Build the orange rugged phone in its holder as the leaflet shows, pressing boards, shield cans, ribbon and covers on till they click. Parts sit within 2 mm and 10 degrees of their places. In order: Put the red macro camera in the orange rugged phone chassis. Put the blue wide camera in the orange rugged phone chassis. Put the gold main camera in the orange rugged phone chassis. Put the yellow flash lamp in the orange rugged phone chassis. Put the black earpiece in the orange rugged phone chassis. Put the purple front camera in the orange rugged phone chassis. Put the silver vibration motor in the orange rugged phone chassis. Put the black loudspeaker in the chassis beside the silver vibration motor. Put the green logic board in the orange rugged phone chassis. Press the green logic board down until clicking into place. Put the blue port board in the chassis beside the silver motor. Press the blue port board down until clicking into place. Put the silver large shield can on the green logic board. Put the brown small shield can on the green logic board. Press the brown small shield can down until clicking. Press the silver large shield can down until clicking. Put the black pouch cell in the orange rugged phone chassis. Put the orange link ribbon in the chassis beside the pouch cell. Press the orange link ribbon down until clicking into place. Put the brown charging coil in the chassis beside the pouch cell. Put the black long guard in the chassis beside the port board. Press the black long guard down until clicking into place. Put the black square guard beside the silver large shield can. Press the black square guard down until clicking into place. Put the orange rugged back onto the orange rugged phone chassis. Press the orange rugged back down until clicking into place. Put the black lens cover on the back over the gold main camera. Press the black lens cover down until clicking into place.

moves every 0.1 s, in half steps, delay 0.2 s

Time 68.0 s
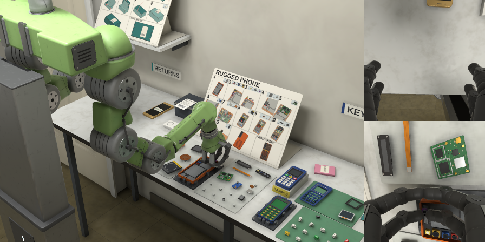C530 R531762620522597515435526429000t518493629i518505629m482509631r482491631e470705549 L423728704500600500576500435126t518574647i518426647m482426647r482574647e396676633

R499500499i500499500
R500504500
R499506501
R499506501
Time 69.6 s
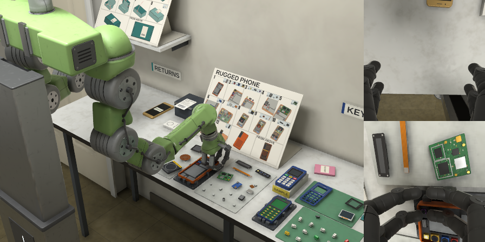C530 R531765619522597515435525429005t518489631i518510631m482511631r482489630e470705549 L423728704500600500576500435126t518574647i518426647m482426647r482574647e396676633

R500482500
R499478499
R500476497
R500476497
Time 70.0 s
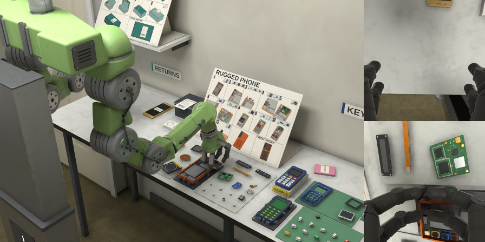C530 R531762620522596515435526429006t518489631i518511631m482511631r482488630e470705549 L423728704500600500576500435126t518574647i518426647m482426647r482574647e396676633

R500482497
R499490499
hold
hold
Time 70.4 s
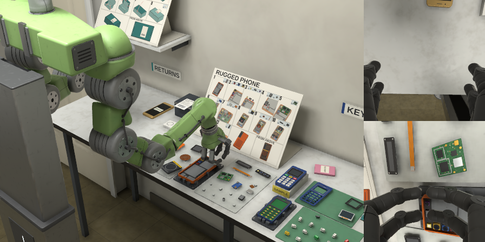C530 R531758619522596515435526429006t518489631i518511631m482511631r482488630e470704549 L423728704500600500576500435126t518574647i518426647m482426647r482574647e396676633

hold
R502498483497500500500t500497500i500503500m500502500r500498500
R503498465494504500500
R505498442492508503500i500502500
R507498422490510505500
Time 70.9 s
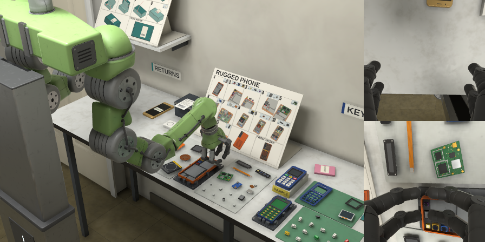C530 R531758618522597513435525428009t518487631i518512631m482512631r482487630e470704549 L423728704500600500576500435126t518574647i518426647m482426647r482574647e396676633

R509500396486512506500
R510500378482516508500
R512500369481518509500
R514502371481518509500
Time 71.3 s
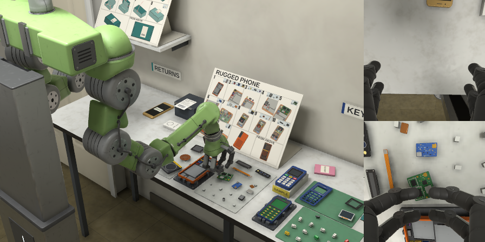C530 R533758600519598504428517432012t518486631i518514631m482513631r482486631e468704543 L423728704500600500576500435126t518574647i518426647m482426647r482574647e396676633

R512512385482516508500
R508520406486514506500
R505524431489510506500
R504520452492508503500
